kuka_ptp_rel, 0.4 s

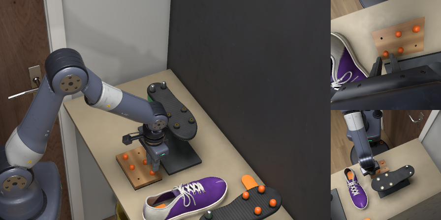R joints -16 35 93 0 51 -11, 474 120 67, 0 1 -100, -45 90 0, 25. Torso joints 553. Camera 377 -1030 1442, 8 71 -70, 100 -7 4

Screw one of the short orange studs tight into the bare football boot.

PTP_REL {A1 -0.01, A2 0.44, A3 -0.05, A4 -0.08, A5 -0.13, A6 -0.33}
